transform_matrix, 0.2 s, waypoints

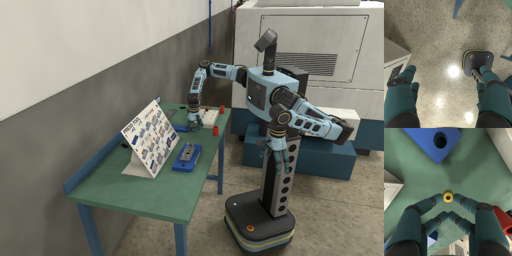R 419 -196 910, -1 6 -100, -98 -20 0, 15, tips 19 -15 131, 19 16 131, -19 7 127, -19 -7 127. L 299 481 1081, 0 0 -100, 0 -100 0, 112, tips 19 66 131, 19 -66 131, -19 -66 131, -19 66 131. Base. Camera 882 1248 1738, -26 -84 -47, -95 31 -3
right matrix: 0.198 -0.980 -0.010 0.419 -0.978 -0.198 0.058 -0.196 -0.059 -0.002 -0.998 0.910; gripper: 0.015; thumb: 0.019 -0.015 0.131; index: 0.019 0.016 0.131; middle: -0.019 0.007 0.127; ring: -0.019 -0.007 0.127
left matrix: 1.000 0.000 -0.002 0.299 0.000 -1.000 0.000 0.481 -0.002 0.000 -1.000 1.081; gripper: 0.112; thumb: 0.019 0.066 0.131; index: 0.019 -0.066 0.131; middle: -0.019 -0.066 0.131; ring: -0.019 0.066 0.131
base: 0.000 0.000 0.000

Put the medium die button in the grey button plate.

right matrix: 0.316 -0.949 -0.012 0.435 -0.947 -0.316 0.050 -0.160 -0.051 -0.004 -0.999 0.925; gripper: 0.000; thumb: 0.019 -0.008 0.128; index: 0.019 0.003 0.126; middle: -0.019 0.005 0.127; ring: -0.019 -0.005 0.127
left matrix: 1.000 -0.001 -0.001 0.300 -0.001 -1.000 0.001 0.482 -0.001 -0.001 -1.000 1.080
